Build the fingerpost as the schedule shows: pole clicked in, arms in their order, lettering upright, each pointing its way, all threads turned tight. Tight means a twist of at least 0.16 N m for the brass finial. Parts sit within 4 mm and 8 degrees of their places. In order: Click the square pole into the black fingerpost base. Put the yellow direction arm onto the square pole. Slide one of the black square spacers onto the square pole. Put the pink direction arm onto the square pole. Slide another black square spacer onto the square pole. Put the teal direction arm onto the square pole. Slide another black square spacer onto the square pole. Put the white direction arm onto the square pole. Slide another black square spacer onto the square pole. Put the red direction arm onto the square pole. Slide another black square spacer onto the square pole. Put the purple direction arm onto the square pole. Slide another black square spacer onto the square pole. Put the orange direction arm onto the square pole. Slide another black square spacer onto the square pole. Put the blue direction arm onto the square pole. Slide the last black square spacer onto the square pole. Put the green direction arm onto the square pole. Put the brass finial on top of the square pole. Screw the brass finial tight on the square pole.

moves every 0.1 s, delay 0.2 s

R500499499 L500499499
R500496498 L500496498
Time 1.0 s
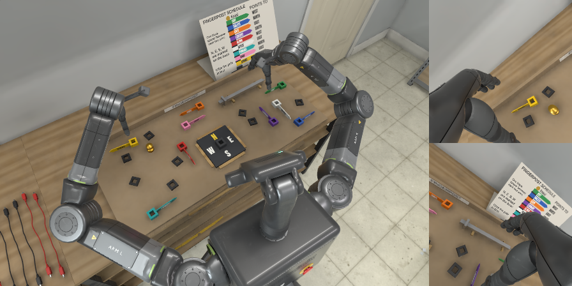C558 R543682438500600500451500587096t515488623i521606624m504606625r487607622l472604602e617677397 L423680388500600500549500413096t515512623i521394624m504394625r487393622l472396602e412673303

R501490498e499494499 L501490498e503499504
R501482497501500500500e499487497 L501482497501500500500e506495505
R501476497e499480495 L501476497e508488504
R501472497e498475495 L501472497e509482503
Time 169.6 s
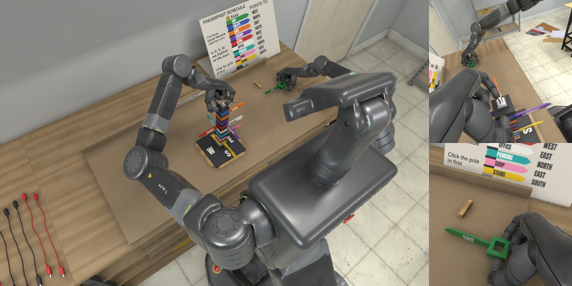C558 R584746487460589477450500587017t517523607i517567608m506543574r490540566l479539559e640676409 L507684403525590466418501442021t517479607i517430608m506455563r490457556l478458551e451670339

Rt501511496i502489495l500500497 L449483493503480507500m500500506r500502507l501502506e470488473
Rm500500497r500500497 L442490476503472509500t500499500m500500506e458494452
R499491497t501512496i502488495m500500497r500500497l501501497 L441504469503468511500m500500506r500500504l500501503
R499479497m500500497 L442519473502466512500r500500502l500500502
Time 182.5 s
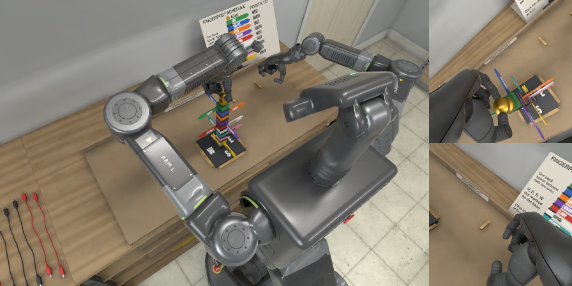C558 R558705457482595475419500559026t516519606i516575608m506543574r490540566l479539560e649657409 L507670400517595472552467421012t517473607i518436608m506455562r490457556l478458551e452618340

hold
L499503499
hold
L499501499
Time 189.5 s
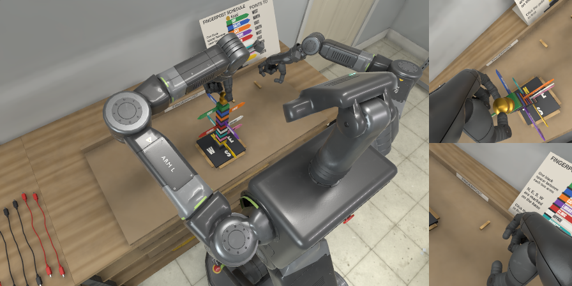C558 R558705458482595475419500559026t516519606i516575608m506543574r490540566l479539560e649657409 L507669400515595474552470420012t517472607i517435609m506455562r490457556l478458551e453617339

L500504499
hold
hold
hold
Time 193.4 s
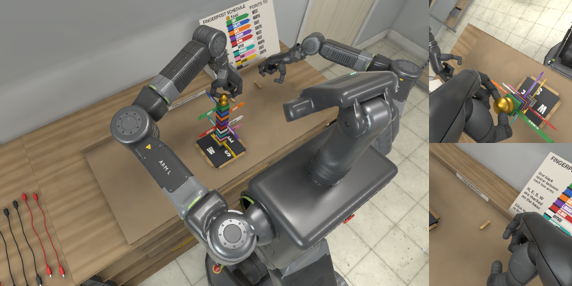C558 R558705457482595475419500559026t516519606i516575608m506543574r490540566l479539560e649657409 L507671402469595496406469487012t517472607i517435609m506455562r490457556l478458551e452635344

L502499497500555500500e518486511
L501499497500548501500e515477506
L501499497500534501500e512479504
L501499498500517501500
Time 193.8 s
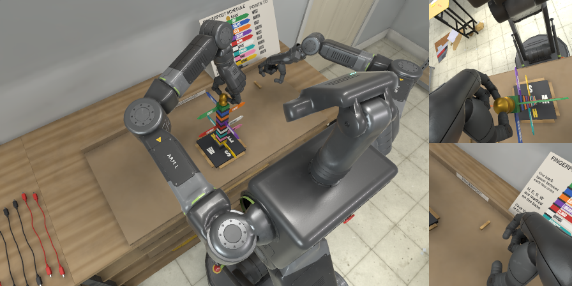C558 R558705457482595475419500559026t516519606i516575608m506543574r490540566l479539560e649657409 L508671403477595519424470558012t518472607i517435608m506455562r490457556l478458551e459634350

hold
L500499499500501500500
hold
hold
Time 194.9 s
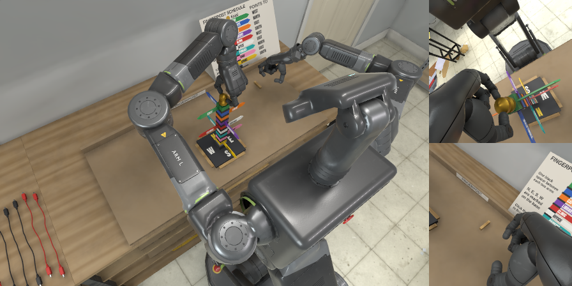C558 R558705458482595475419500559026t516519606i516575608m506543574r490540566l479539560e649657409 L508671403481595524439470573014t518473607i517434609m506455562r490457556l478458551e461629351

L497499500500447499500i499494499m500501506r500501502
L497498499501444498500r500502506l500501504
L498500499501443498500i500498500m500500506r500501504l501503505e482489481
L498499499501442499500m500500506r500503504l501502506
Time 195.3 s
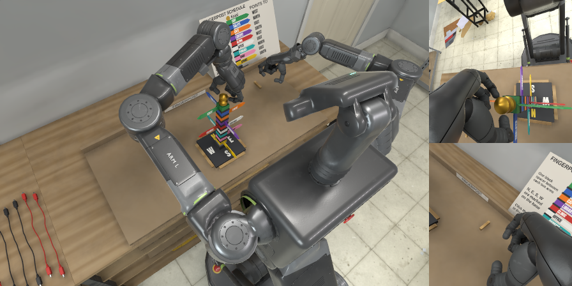C558 R558705458482595475419500559026t516519606i516575608m506543574r490540566l479539560e649657409 L507671403472595510409470529021t517479607i517429608m506456565r490458557l478459551e456628346

L497499499501443499500r500501505l501501504
L497499498502443499500m500500503l500499503e492477482
L497499498502442499500m500500502l500500502
L498499497502443500500r500500502
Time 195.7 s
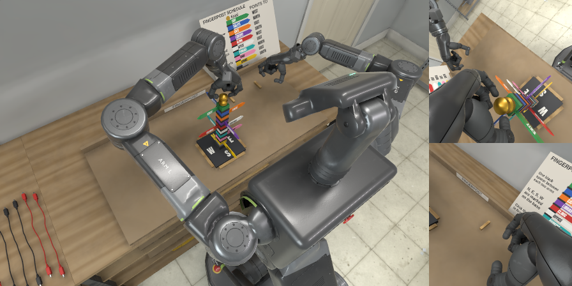C558 R558705457482595475419500559026t516519606i516575608m506543574r490540566l479539560e649657409 L506671403474596488416471454023t517480607i517427608m506456573r490460562l479461557e449622339

L499499497501443500500e512468493
L499499497501443500500
L499499497501443501500
L500499497501443501500e528473506
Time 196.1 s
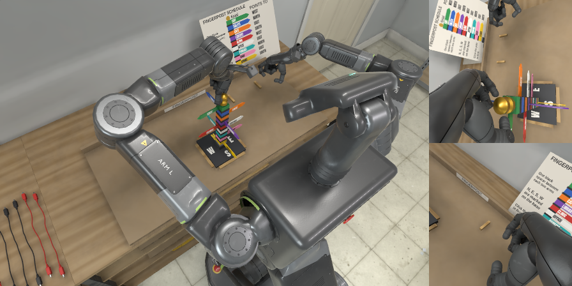C558 R558705457482595475419500559026t516519606i516575608m506543574r490540566l479539560e649657409 L506671401490596475476473407023t517480607i517427608m506456574r490460566l478461559e450611333

L500499497501442501500
L500499497501442501500
L500499497500442502500e534486514
L501499497500443502500
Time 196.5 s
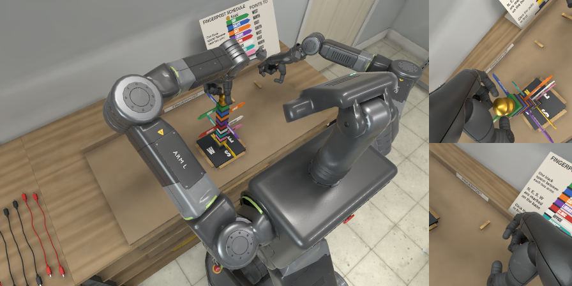C558 R558705458482595475419500559026t516519606i516575608m506543574r490540566l479539560e649657409 L507671401510597476551474418023t517480607i517427608m506456574r490460566l478461559e461600335

L502499497500443501500e528500518
L502500498499443501500e511521523
L501500498499444501500e499537526
L500500499499450501500e494544525
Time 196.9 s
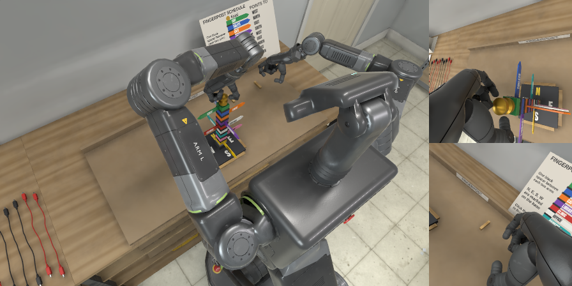C558 R558705458482595475419500559026t516519606i516575608m506543574r490540566l479539560e649657410 L508671401523597490595476481023t517480607i517427608m506456574r490460566l478461559e473596341

L500500499499458500500
L500500499499475500500
L501499498500490500500
hold
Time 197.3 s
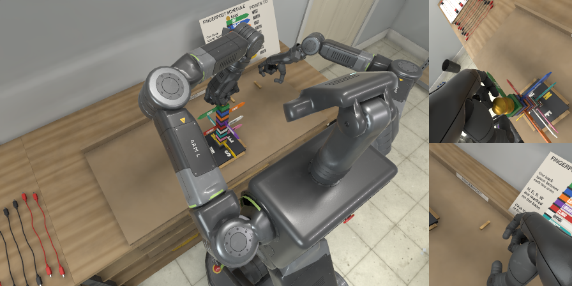C558 R558706458482595475419500559026t516519606i516575608m506543574r490540566l479539560e649657410 L508671401523597505585477548023t517480607i517427608m506456574r490460566l478461559e471610349

hold
hold
Lt500495500i500505500
L499499499
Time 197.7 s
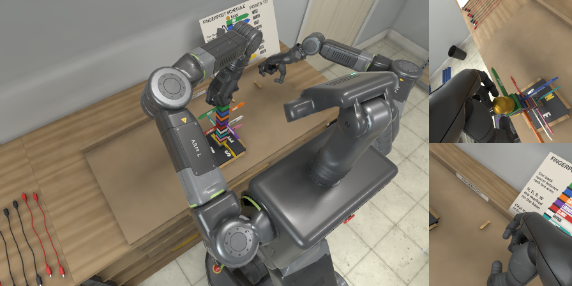C558 R558705457482595475419500559026t516519606i516575608m506543574r490540566l479539560e649657409 L508671401522597507580477555023t517480607i517427608m506456574r490460566l478461559e472610350

Lt500495500i501505500
Li501505500
Li501505500
Li500500499
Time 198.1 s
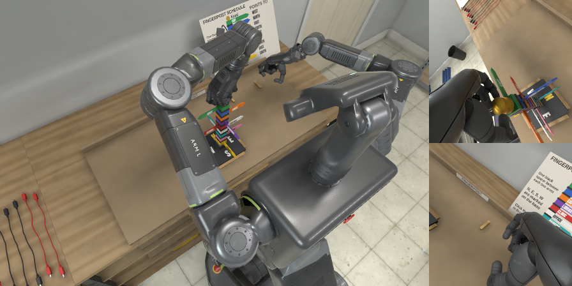C558 R558705458482595475419500559026t516519606i516575608m506543574r490540566l479539560e649657410 L508671401523597507580477555016t517475607i517431608m506456574r490460566l478461559e472611350

Lt500499499i500504498m500500499r500499499
Lt500494497i501508496m500500497r500500497l501499498
Lt501490496i502512495
Lm500500497r500500497l501499497
L500499499500509500500t501489496i502512495m500500497r500500497
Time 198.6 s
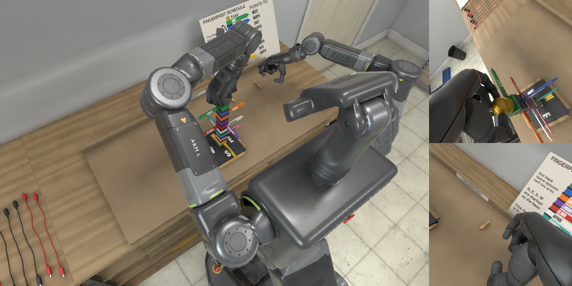C558 R558705458482595475419500559026t516519606i516575608m506543574r490540566l479539560e649657409 L508672401523597507580477555013t517473606i517434607m507456573r490460564l479461558e472611350

L499499499500524500500m500500497l500500498
L499499499500539500500m500500497r500500497l500500498e494495494
L499499500500549500500m500500497l500500498e493489490
L499500500500555500500m500500497r500500497l500499498
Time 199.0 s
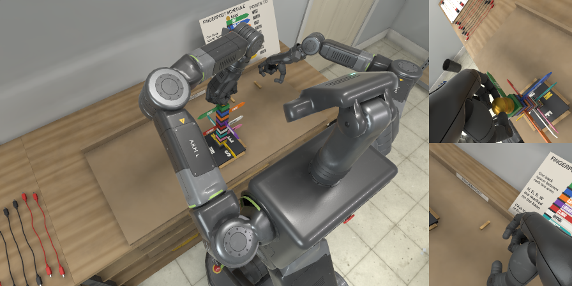C558 R558705457482595475419500559026t516519606i516575608m506543574r490540566l479539560e649657409 L508672401524597502590477536012t518472606i517435607m507456569r491460561l479460556e471610350

L499500500500558500500e482496486
L499500500500558500500m500500497r499499498l500499498e476506487
L499500500500557500500
L499500500500557500500
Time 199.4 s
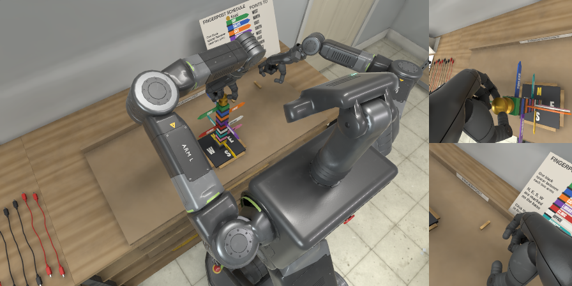C558 R558705457482595475419500559026t516519606i516575608m506543574r490540566l479539560e649657410 L508672401518597485590477463012t517472606i517435607m507456566r491460558l479459553e466608345

L500500500500558500500m500499499r500499499l500499498
L500500500500557500500e475516486
L500500500500557499500
L501500500500557499500r500499499
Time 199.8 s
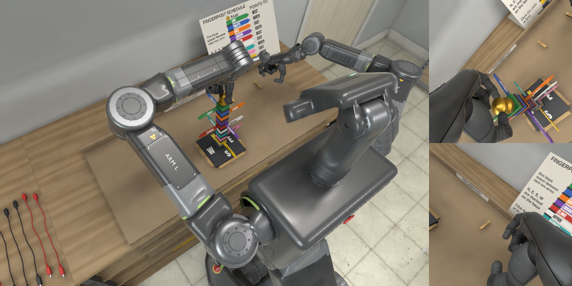C558 R558705457482595475419500559026t516519606i516575608m506543574r490540566l479539560e649657409 L507672401501597476535477409012t518472606i517435607m507456563r490459557l478458551e455613339

L501500500500557500500
L501500499500558500500e490524499
L501500499500558500500
L501500499500557500500
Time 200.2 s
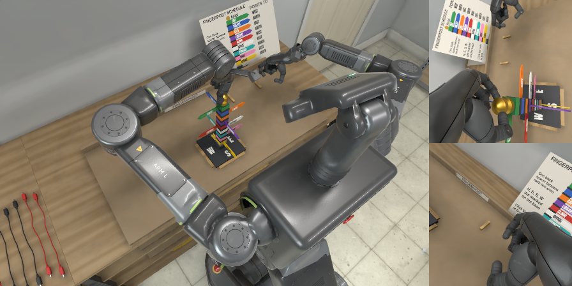C558 R558705457482595475419500559026t516519606i516575608m506543574r490540566l479539560e649657409 L506672401484597482459477412012t518472606i517435608m507455563r490458556l478458550e446622335

L501500498500558499500
L501500498500558500500e512518517
L501500498500558500500e517509519
L501500498500557500500e521503521
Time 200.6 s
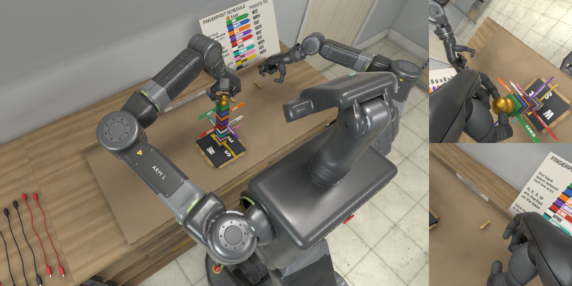C558 R558705458482595475419500559026t516519606i516575608m506543574r490540566l479539560e649657409 L506672402477597500407478470012t518472606i517435608m507455563r490458556l478458550e446632338

L501500497500558500500
L500500497500554501500
Re500501500 L500500497499548501500e523495517
L500500497499535501500e518487512
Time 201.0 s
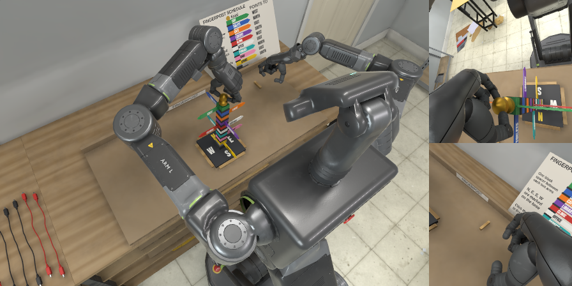C558 R558705458482595475419500559026t516519606i516575608m506543574r490540566l479539560e649657409 L507672403484597518414478545012t518472606i517435607m507455563r490458556l478458550e453635345

L500499498499517501500
hold
hold
hold
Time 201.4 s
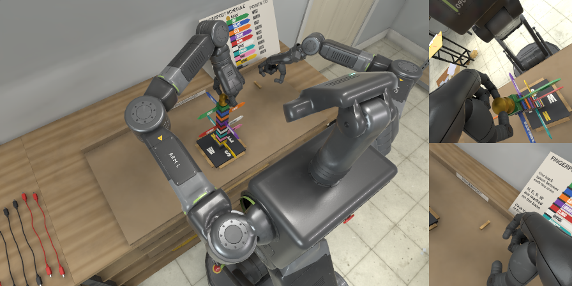C558 R558705457482595475419500559026t516519606i516575608m506543574r490540566l479539560e649657409 L508672403492597522438478575012t519472606i517435607m507455563r490458556l478458550e459633350

Lt499493497i502510496r500499500
L499498498t500498499i501504499
Lt500501500i500499500r500501500
L500499498500498500500t500502500r500501500
L500499499500485500500t500502500i500499499
L500499499501469500500t500503500i500498499e487498490
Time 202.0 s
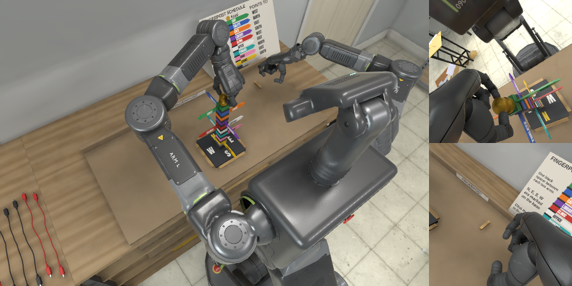C558 R558705458482595475419500559026t516519606i516575608m506543574r490540566l479539560e649657409 L508671402491597522438478575013t519473606i518433608m507455563r490457556l478458550e459632350

L499499499501455500500t499506501i499494500m500500502r500500501l500501501
L498499498500447500500t498506501i499494500m500501505r500502503l501503503e479492481
L498499499500443500500t498503500i499496500m500500506r500501506l500501504
L499499499500442499500m500500506r500501504l500501503e482483478
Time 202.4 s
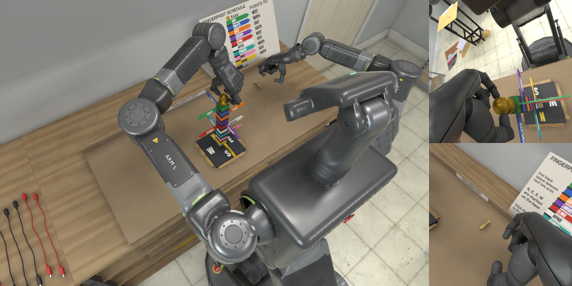C558 R558705458482595475419500559026t516519606i516575608m506543574r490540566l479539560e649657409 L507671403483597517415477547019t518477607i517431607m507455563r490458556l478458551e454632346

L499499499501442499500m500500506r500500503l500501506
L499499499501443500500m500501505r500500502l501501504
L499499499500443500500l501500504e498472485
L499499498500443499500r500500502
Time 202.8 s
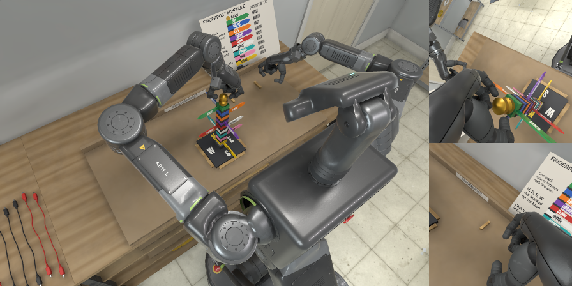C558 R558705457482595475419500559026t516519606i516575608m506543574r490540566l479539560e649657409 L506672402476597500407477471024t517480607i516427607m507456571r490460561l478461555e447625338

L499498498501443499500r500500502
L499498498501443500500r500500502l500500501e517466498
L499499498500442500500r500500502
L499499498500442500500e528471507
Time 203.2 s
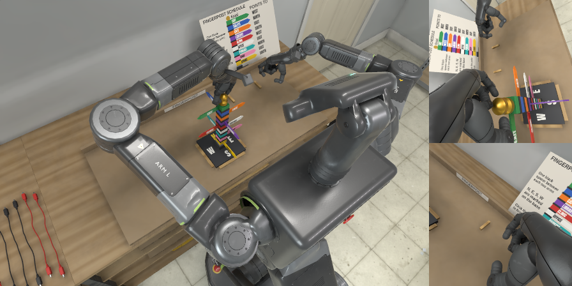C558 R558705458482595475419500559026t516519606i516575608m506543574r490540566l479539560e649657409 L506672401484597483457477413023t517480607i516427607m507457574r490460564l479461559e448614333

L499499498500442500500
L499499498500443500500e533479513
L500499498500442500500
L500499497500442500500
